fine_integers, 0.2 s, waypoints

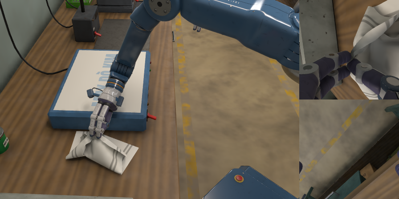R 659 -225 942, 0 0 -100, 0 100 0, 126, tips 0 -75 146, 12 74 147, -12 74 147. L 465 550 893, -38 77 -50, 23 -45 -86, 0, tips 0 6 146, 12 -5 148, -12 -5 147. Camera -88 850 1549, 55 -52 -65, -68 -73 1
65860,-22500,94170,0,-31374,1,12610,0,-7487,14559,1152,7361,14675,-1151,7361,14675,46492,55042,89341,-20553,-4835,2751,0,0,642,14587,1152,-528,14754,-1151,-492,14719

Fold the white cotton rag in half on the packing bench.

65920,-22504,94160,0,-31394,0,12610,0,-7487,14560,1151,7360,14675,-1152,7360,14675,46516,55048,87937,-21451,-5084,2623,0,0,35,14331,1152,31,14486,-1151,62,14479
